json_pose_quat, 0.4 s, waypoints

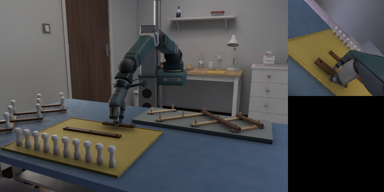R -144 -746 812, 0 0 -100, -28 -96 0, 7, tips 15 30 124, 16 61 125, 6 44 67. Base. Camera 76 -1654 1127, -12 97 -22, 99 13 -1
{"arm": {"position": [-0.144, -0.746, 0.812], "rotation": [0.002, 0.990, -0.141, -0.002], "gripper": 0.007, "thumb": [0.015, 0.030, 0.124], "index": [0.016, 0.061, 0.125], "middle": [0.006, 0.044, 0.067]}, "base": [0.000, 0.000, 0.000]}

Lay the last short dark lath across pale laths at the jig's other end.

{"arm": {"position": [-0.139, -0.735, 0.888], "rotation": [0.003, 0.990, -0.139, -0.001], "gripper": 0.000, "thumb": [0.016, 0.035, 0.123], "index": [0.016, 0.057, 0.124]}}
